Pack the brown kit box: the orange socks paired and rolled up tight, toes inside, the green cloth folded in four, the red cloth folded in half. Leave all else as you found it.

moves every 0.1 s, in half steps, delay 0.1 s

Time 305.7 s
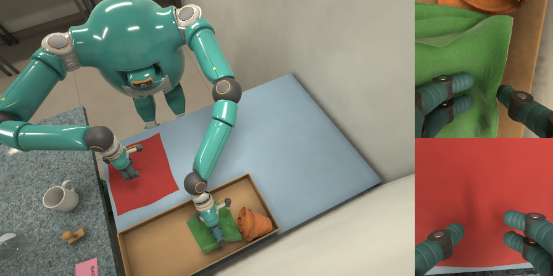C563 R419687314501600498540497409037t500472646i512527646m488527647e344625323 L499701253528572437529431434022t500521645i512482646m488482646e508635356

L501500494t500499500i500497500
L502500490
L505500487
L506500483m500499500
L508498483i500501500m500500501
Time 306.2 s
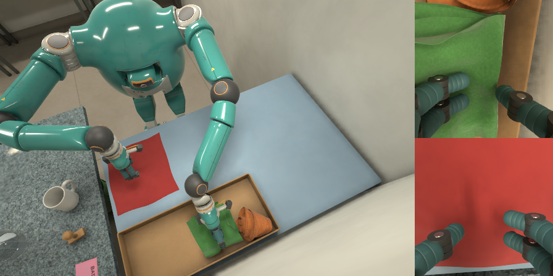C563 R419687314501600498540498409037t500472646i512527646m488527647e344625323 L499701251528572437529431434024t500520645i512478646m488478647e506635355

L505486489m500501500
L501470494i500502500m500502500
L499452504i500502500m500502500
L493446515502500500500m500502500
L478448534509500504500e525450506
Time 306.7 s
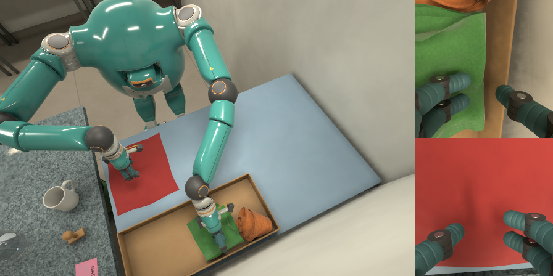C563 R419687313501600498540498409037t500472646i512527646m488527647e344625323 L500695249528572437529431434023t500520645i512480646m488479647e506633355

L463458553519500508500e524448510
L454468567524500510500
L448472576528500512500
L445476580532500513500
L445474580532500513500
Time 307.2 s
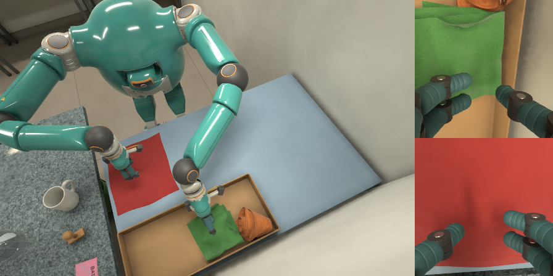C563 R419687314501600498540498409037t500472646i512527646m488527647e344625323 L490684264522584450534445424022t500520645i512481646m488480647e513621358

L443476581530500513500
L445474582530500513500
L445474580531500515500
L448478574530500513500
L458484558523500509500
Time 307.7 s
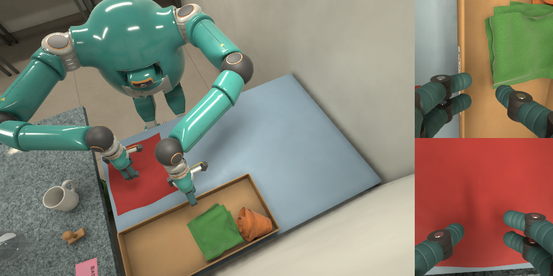C563 R419687314501600498540498409037t500472646i512527646m488527647e344625323 L475677286511596475538473412022t500520645i512481646m488480647e515614360

L471488538517500508500
L487494520
hold
hold
L500500500
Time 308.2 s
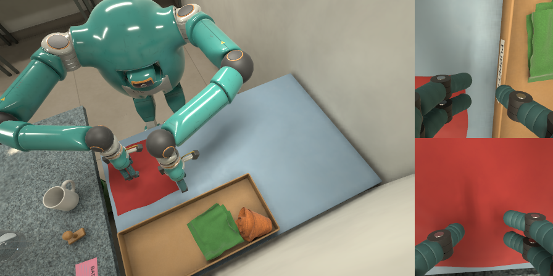C563 R419687314501600498540498409037t500472646i512527646m488527647e344625323 L468674296506599487539486409022t500520645i512481646m488480647e515613360

R498500500 L498502502t500505500i500496500m500496500e495494497
R490502498 L487510511502500500500t500508500i500493500m500493500
R479506495 L476518525504500501500
R463512490500502500500 L460530540507500504500
R452514487 L445542553509500504500t500501500
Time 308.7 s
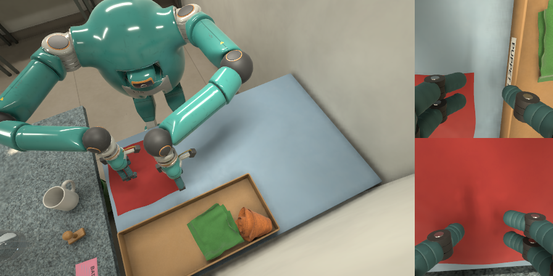C563 R416688313501600498540498409037t500472646i512527646m488527647e342626324 L464677300505599489540488409035t500527646i512475646m488475647e514613360

R445516488 L437548562511502505500
R444518485500502500500 L434548563511502505500
R446520486 L437548562509500504500
R450522487 L442548559509500504500
R457530490 L452546549
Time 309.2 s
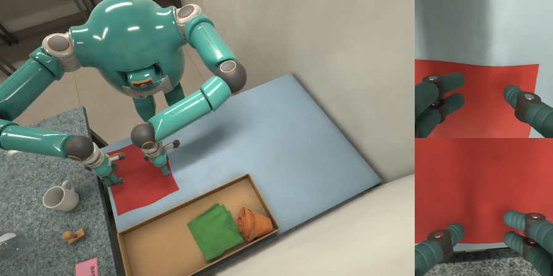C563 R401693309501600498539497408037t500472646i512527646m488527647e330627329 L447690317501600499539498408037t500528646i512474646m488474647e510619357

R467538492 L463546537503500503500
R477534495 L476536523
R487524495 L486524515
L492512506
R498504500 L498504502
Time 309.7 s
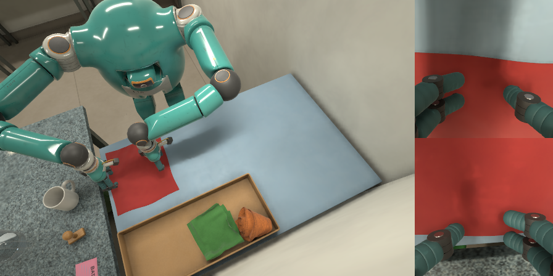C563 R394701307501600498539498408037t500472646i512527646m488527647e324629332 L440700325500600501539501408037t500528646i512474646m488474647e507625355

hold
hold
R504508501502502500500 L504508501500502500500
R504516501 L508518502e504502501
R503522503 L508524502
R503522503 L506522501
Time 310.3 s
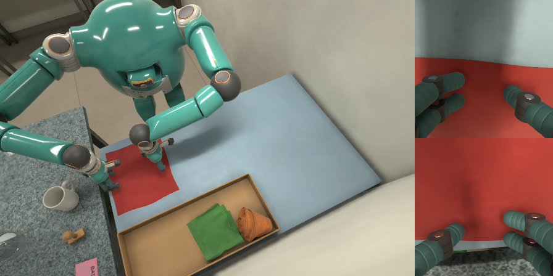C563 R395703307500600499538499407037t500472646i512527646m488527647e324631331 L441703325500600501538501408037t500528646i512474646m488474647e507625355

R502518500 L504516501
R500512500 L502510500
hold
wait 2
Rm500500499 L500506498
hold
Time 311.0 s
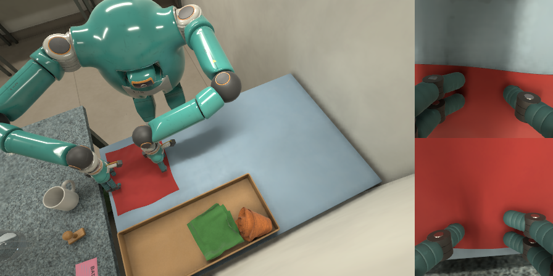C563 R395706308501600499538499408037t500473645i512527646m488526647e325632331 L441705325499600501538501408036t500528646i512474646m488474647e507627355

L500508500
hold
hold
Li500499501
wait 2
Rt500504500i500495500m500496500 Lt500495500i500504500m500504500
hold
Rt500505500 Lt500495500i500505500m500505500
R500508498t500504500i500495500m500496500 Lt500495500i500504500m500504500
Rt500504500i500495500 Lt500495500i500504500m500504500
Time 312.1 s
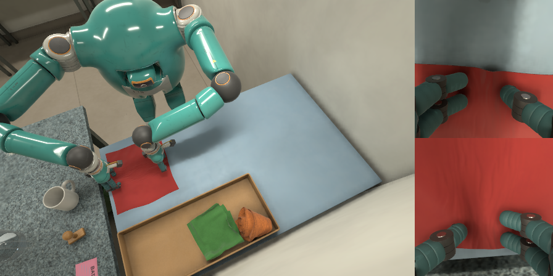C563 R395706308501600499538499408030t500476645i512523646m488523646e325632331 L441705325499600501538501408030t500524646i512477646m488477646e507627355

R498508500500500500500t500504500m500496500 Lt500495500i500504501m500504501
Rt500504500i500495500 Lt500495500i500504501m500504501
Rt500503501m500497501 Lt500495500i500504500m500504500
Rt500503501i500496501m500497501 Lt500495500i500505500m500505500
Rt500503501i500496501m500496501 Lt500495500i500505500m500505500
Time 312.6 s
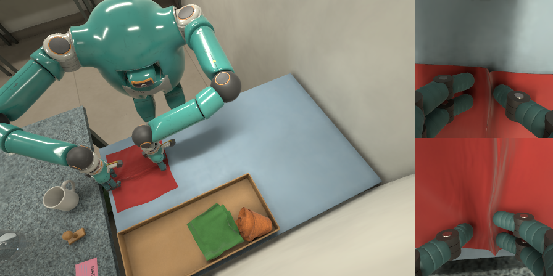C563 R395706308501600499538499408019t500482645i512516646m488518646e325632331 L441705326499600501538501408017t500517646i512483646m488483646e507627355

R498510500t500504500i500495500m500495500 Lt500495500
R498510500t500505500i500494500m500495500 Lt500495500i500504500m500504500
Rt500504500i500494500m500495500 Lt500495500i500504500m500504500
Rt500504500i500495500m500495500 Lt500495500i500504500m500504500
Rt500504500i500495500m500495500 Lt500494499i500504500m500504500
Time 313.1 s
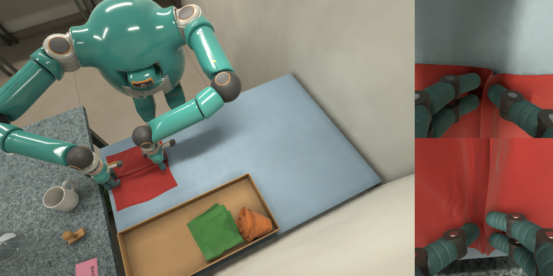C563 R395706308501600499538498408006t500488645i512509647m488512646e325632331 L441705325499600501538501408006t500512646i512489646m488489646e507627355

Ri500495500m500495500 Li500504500m500505500
R496508501t500504501i500495500m500496500 Lt500494499i500505500m500505500
Ri500497500m500495500 Lt500495500m500505500
Rt500501500i500500499m500495500 Lt500499500i500505500m500500499
Rt500499499m500493499 Li500506499m500500499
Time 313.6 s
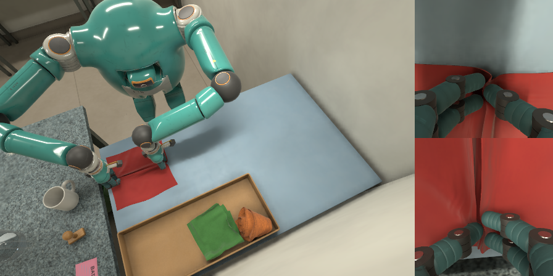C563 R395705308501600498538498408000t500491646i512506648m488507647e325632331 L441705325499600501538501408000t500508647i512493647m488492647e507627355

Rt500505498i500495498m500496498 Li500507499
Rt500512495i500490496m500492496 Lt500492496i500505497m500506498
Rt500518492i500486494m500488494 L502508498t500485493i500509495m500511496
Rt500519491i500485493m500486493 Lt500480490i500513493m500515494
Li500513494
L502506500500500500500m500513494
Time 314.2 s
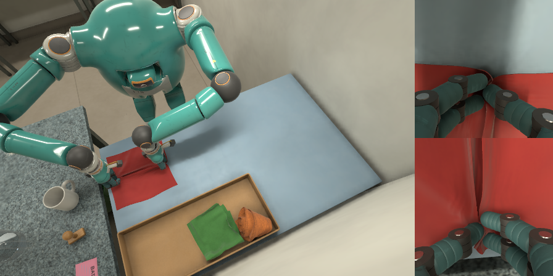C563 R395706308501600499538498408000t500491645i512505647m488506647e325632331 L441705325499600501538501408000t500507645i512495646m488494646e507627355

hold
hold
R498478500 L502476500
R498452500 L502450500
R498458500 L500458500
hold
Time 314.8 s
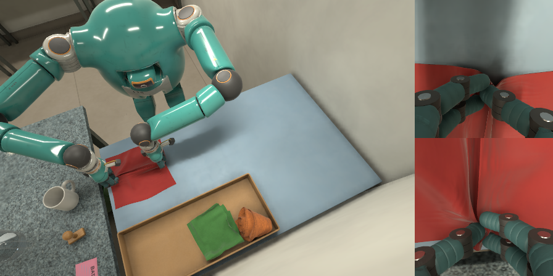C563 R395701307501600499538499408000t500492645i512504646m488505646e324630331 L441700325499600501538501408000t500505645i512497646m488494646e508624355

R500500500
hold
hold
hold
R500488500 L500488502
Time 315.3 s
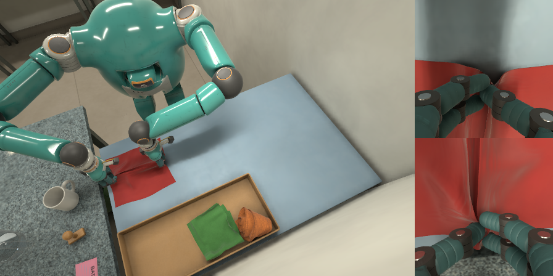C563 R395699308501600499538499408000t500492645i512504646m488505646e324629331 L441698325499600501538501408000t500505645i512497646m488494646e508623355

R502472500 L500472500500502500500
R504452499502500500500 L500452500
R508436500 L502438500498502498500
R517422496502502500500 L511426498
R526416494 L522418495
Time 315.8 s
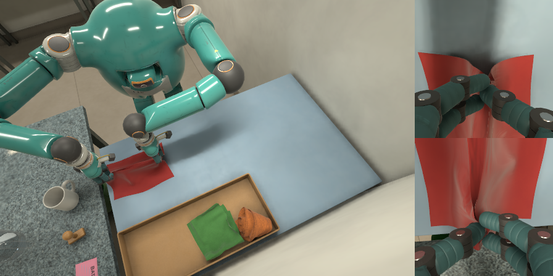C563 R396687307500600500538500407000t500492645i512504646m488505646e325625331 L441686325500600500537500407000t500505645i512497646m488494646e509618356

R533414491500500500500e534462487 L533416491
R537420484498498500500e536462488 L537420484498500500500
R535442463492498498500 L533440464495498497500
R532466440489498495500 L529466443489498493500
R530486421483498492500 L527486424483498492500
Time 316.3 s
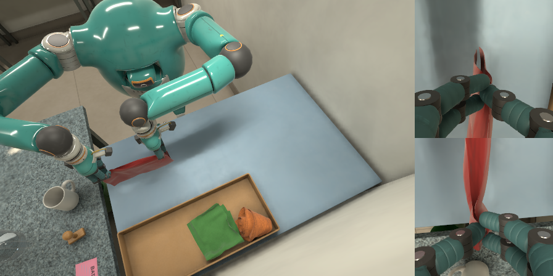C563 R406667301501600496538496408000t500492645i512504646m488505646e333616328 L450667319502600497538496407000t500505645i512497646m488494646e513607360

R529496410479498491500 L526496414481498492500
R529500410479498491500 L526502414481498492500
R526502414481498492500 L525502417481498492500
R520502431485498495500 L519500435483498494500
R515502454488498497500 L512500458489498495500
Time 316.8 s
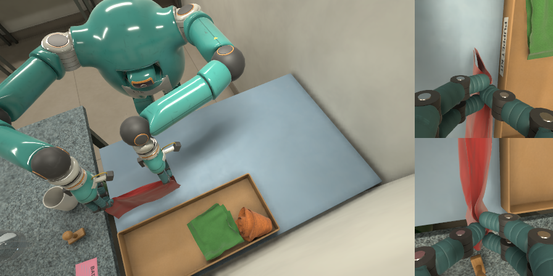C563 R413666277509598481539478410000t500493645i512504646m488505647e342618324 L457666296509598480538478410000t500505645i512497646m488494646e508607358

R507500477492498498500 L504500480
L501500494
L500500500498500500500
hold
hold
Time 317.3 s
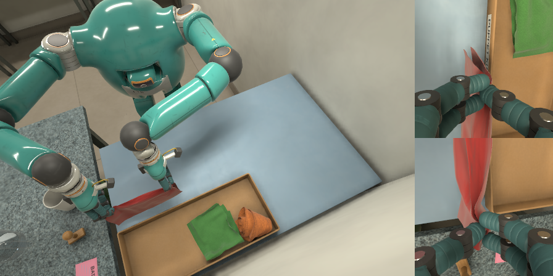C563 R415666273511597476540474412000t500493645i512504646m488505647e345619324 L458666292511597477539474411000t500505645i512497646m488494646e506608357

hold
hold
hold
hold
hold
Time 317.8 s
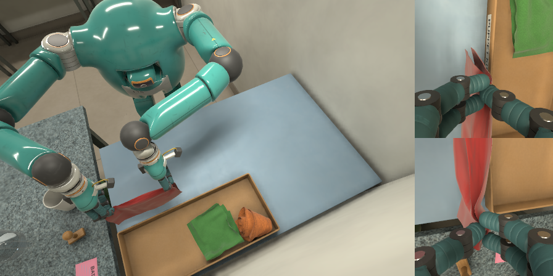C563 R415666273511597476540474412000t500493645i512504646m488505647e344619324 L458666292511597476539474411000t500505645i512497646m488494646e506608357

hold
hold
hold
hold
hold
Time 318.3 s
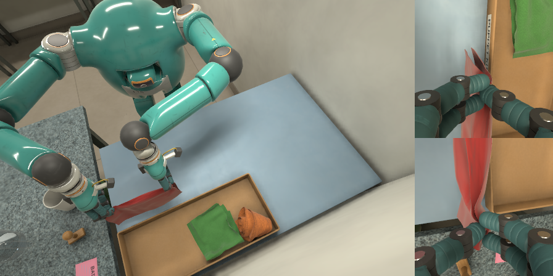C563 R415666273511597476540474412000t500493645i512504646m488505647e344619324 L458666292511597477539474411000t500505645i512497646m488494646e506608357

hold
hold
hold
hold
hold
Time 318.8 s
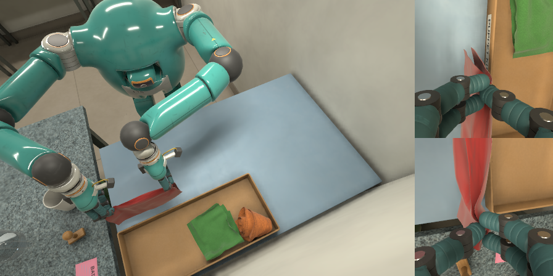C563 R415666273511597476540474412000t500493645i512504646m488505647e344619324 L458666292511597477539474411000t500505645i512497646m488494646e506608357

hold
R504506491495500497500 L505506489494500501500
R511514478487500495500 L512514476486500499500
R517526461479500491500 L519526461478498497500e508504502
R522534448474500488500 L524532448470498495500e506508499
R525538442470502487500 L527534443466498494500e511522498
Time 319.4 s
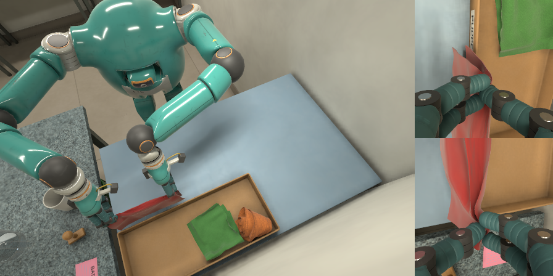C563 R418670266515593466538462415000t500493645i512504646m488505647e344621324 L461670285513593465539463416000t500504645i512498646m488493646e508609358

R526540440470502487500 L528538441466498494500e509528498
R526538440472500488500 L527538443468498495500
R523540442474500488500 L527538443473498494500
R525544444479500491500 L527544445479498495500
R523542444485500495500 L525542446484498498500
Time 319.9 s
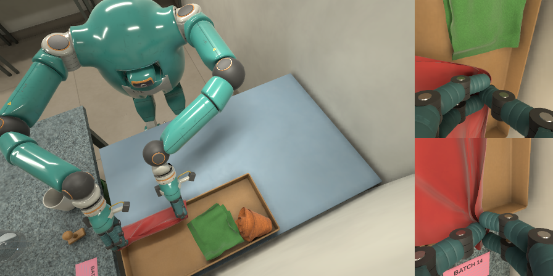C563 R425680249525579444531439428000t500493645i512504646m488505647e347630323 L469680269518579441538439430000t500504645i512497646m488493646e509616357

R522544448489500495500 L524542448488500499500
R522546450491500496500 L524544450488500497500
R522544450491500496500 L523544452490500498500
R521540451491500496500 L521542453490498500500
R517536461491500496500 L518538459490498500500
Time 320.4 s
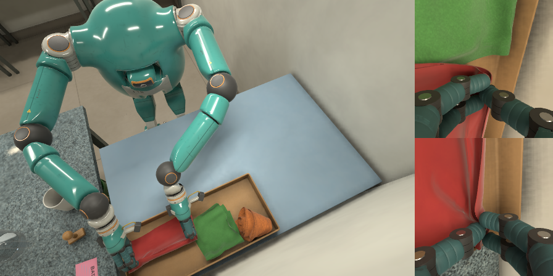C563 R431692235528572437529431434000t500493645i512504646m488505647e359639322 L475691254520572433537431438000t500504645i512498646m488493646e504627354

R513534468492500498500 L515536469492500498500
R511532472494500499500 L512532472494500499500
R512528474495500497500 L512528474494498499500
R509522479 L508522481
R505514487496500499500 L505514489496500499500
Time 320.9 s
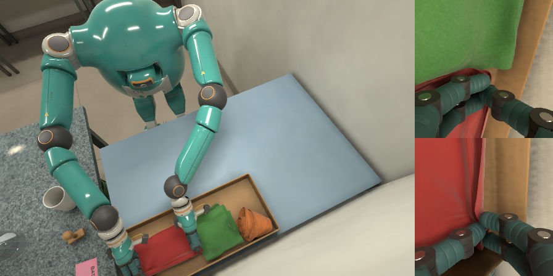C563 R435701226530568433527426438000t500493645i512504646m488505647e371646323 L479700246521567429537427443000t500504645i512498646m488493646e497637352

R501506494 L503506495
L502504498
hold
hold
Rm500487494 Lt500485492i500510495
R502500498t500509495i500495497m500494496 Lt500493495i500503497m500506496
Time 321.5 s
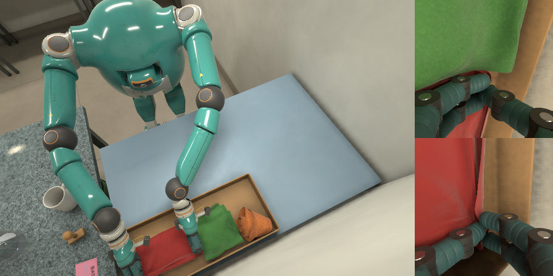C563 R436702225530567432527425439000t500493645i512504646m488505647e374647323 L480702245521566428537426444000t500504645i512498646m488493646e495639352

Rt500494499i500508500m500507499 Lt500508499i500490500m500493499
Rt500484500i500518500m500516500 Lt500519501i500481501m500485500
Rt500482501i500519501m500518501 Lt500520502i500480502m500483501
Rt500487501m500513501 Li500483502m500488502
Ri500506500m500506500 Li500485502m500495501
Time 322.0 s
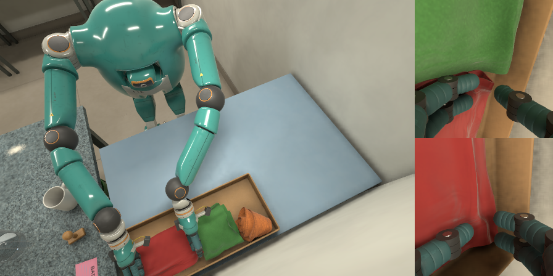C563 R436702225530567432527425439023t500480645i512520647m488520647e375647324 L480701244521566428537426444021t500521645i512486645m488480646e495639352

Rt500495501 Li500485501m500497500
Rt500495501 Li500485502
Rt500494501 L498508500i500485502m500498500
R500502498 Li500485502
R501502496t500493502 L498508500i500485502
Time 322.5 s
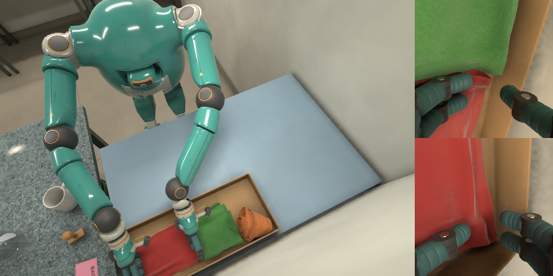C563 R436702225530566432527425439028t500478644i512523646m488523647e375647324 L480700244521566428537426444028t500524645i512481645m488477646e495639352

R501504496 L500508500i500484503m500500501
R503504495t500494502 L501510496m500501500
R504504491t500494502 L502510492i500485503m500501500
R507504485 L505510489
R508502483498500500500 L505508485498500502500
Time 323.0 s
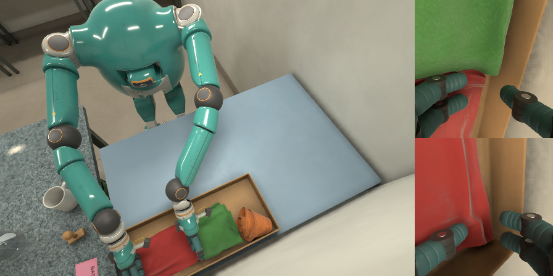C563 R437701224530567432527425439031t500475646i512523646m488523647e378647324 L480699243521566428537426443031t500524645i512476647m488477647e494639352

R505492489 L503498488
R503478495 L501486494i500491502
R499462504t500499500 L495468503i500493501
R494452517502500500500t500503499 L491452514500500500500i500498501
R485450531506500501500t500504499 L485446529504500499500i500507499
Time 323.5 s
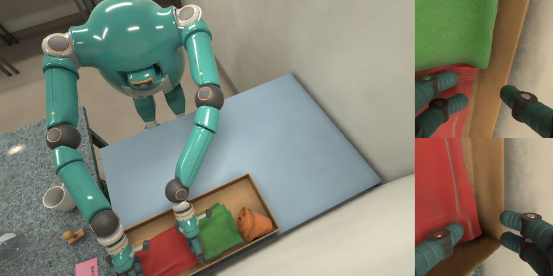C563 R437695222530566431527425440035t500472647i512523646m488523646e379644323 L480694242521566428538426444036t500524645i512466648m488477647e494637352

R482456541508500502500 L481456539508502500500i500510498e534448506
R483468537507500504500 L482466535508502502500i500509498
R488480528507500504500 L488478526508500502500
R495490515t500501500 L493490515i500503500
R499498504 L499498504
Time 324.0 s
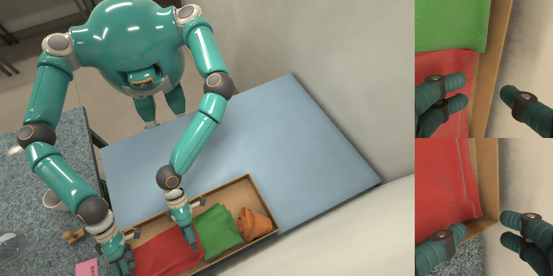C563 R433685231528571435528429435031t500475646i512523646m488523646e363637321 L476684251520570432537430439031t500524645i512476647m488477647e502626353

Li500501500
hold
R500500502 L498500502
R495494515506500501500 L493494515506500501500
R487488530511500505500 L487488530512502503500
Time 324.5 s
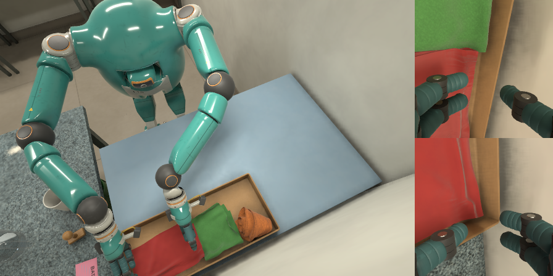C563 R433685232528571436529430435031t500476646i512523646m488523646e363637321 L476684251520571432538431439030t500524645i512477647m488477647e502625353

R479476549519500508500 L479476549520502504500
R471470565524500510500 L473468566527502506500
R467464574528498512500 L467464574531502507500
R466466578530498513500 L466466576534502506500
R466464576532500513500 L466466576534502506500
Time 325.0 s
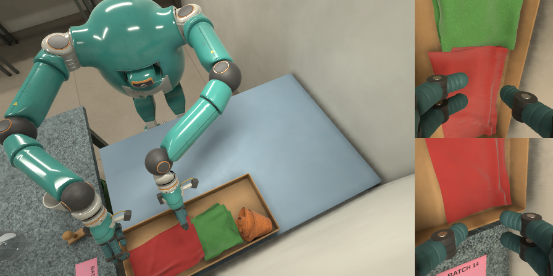C563 R425678248521585452535447423031t500476646i512523646m488523646e354629321 L469677268515585449539448424030t500524645i512477647m488477647e506617355

R466466576532500513500 L466464576533502508500
R469466575530500513500 L467466574533502508500
R469468573528500512500 L468468571532502505500
R475474556523500509500 L475474554526502504500
R483482537517500506500 L483482537518500504500
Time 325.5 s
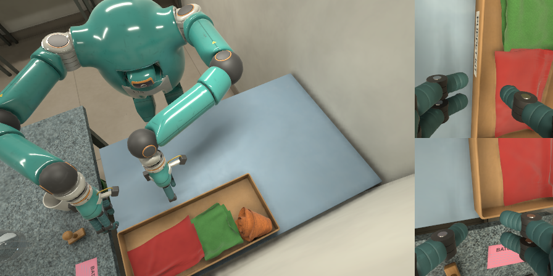C563 R416669269511596475539473412031t500476646i512523646m488523646e347621323 L460668288510596475539474412030t500524645i512477647m488477647e507610357

R492492519 L492494519510500502500
hold
R500500500502500500500
hold
hold
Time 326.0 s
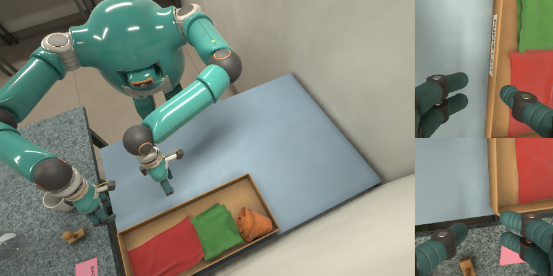C563 R415668272509598481540479411031t500476646i512523646m488523646e346619323 L459667292508598481539480410030t500524645i512477647m488477647e506609357

hold
hold
hold
L500500500
hold
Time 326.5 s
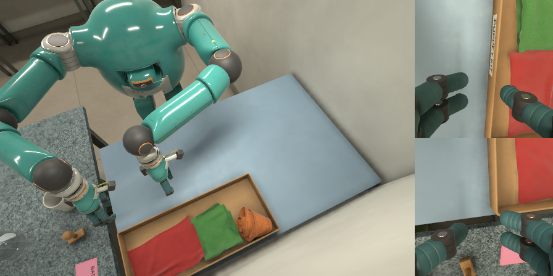C563 R415668272509598481540479411031t500476646i512523646m488523646e346619323 L459667292508598481540480410030t500524645i512477647m488477647e506609357

hold
hold
